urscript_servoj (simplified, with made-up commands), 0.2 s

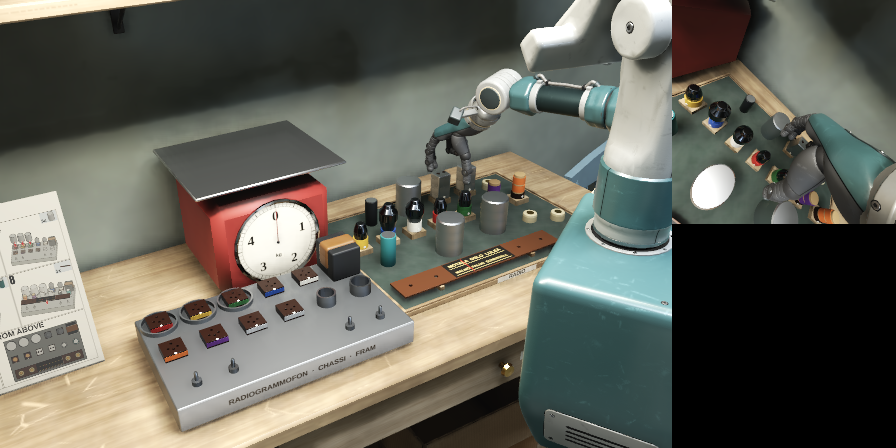R joints 57 93 -61 80 86 -49 10, 473 -627 155, -1 -1 -100, 94 -35 0, 81, tips 15 -2 124, 24 92 126, 6 96 125, -10 40 66, -21 39 60. Torso joints 726. Base. Camera -2 627 779, 45 -75 -49, -86 -50 -3
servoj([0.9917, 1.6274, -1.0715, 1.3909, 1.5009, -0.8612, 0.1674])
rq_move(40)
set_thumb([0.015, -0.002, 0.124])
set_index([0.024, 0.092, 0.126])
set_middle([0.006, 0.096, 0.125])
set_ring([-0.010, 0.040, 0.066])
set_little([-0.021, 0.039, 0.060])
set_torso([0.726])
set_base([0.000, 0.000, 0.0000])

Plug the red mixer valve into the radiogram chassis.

servoj([0.9633, 1.5486, -1.0913, 1.2861, 1.5010, -0.8021, 0.1278])
rq_move(95)
set_thumb([0.015, 0.010, 0.124])
set_index([0.024, 0.080, 0.126])
set_middle([0.006, 0.084, 0.125])
